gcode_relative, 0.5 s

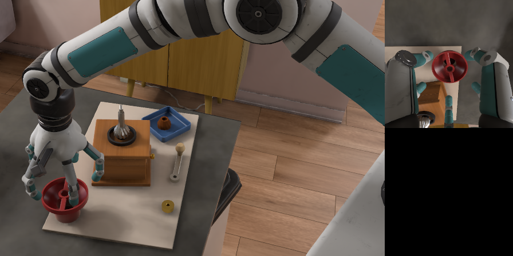R 668 234 119, 0 0 -100, 91 -40 0, 108, tips 0 -62 146, 59 -19 146, 37 50 146, -36 50 146, -59 -19 147. Camera 68 660 868, 43 -63 -65, -78 -62 7

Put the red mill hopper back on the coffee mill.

G91 G1 X0.1 Y2.0 Z-13.2 A0.0 B0.0 C0.0 S108.2
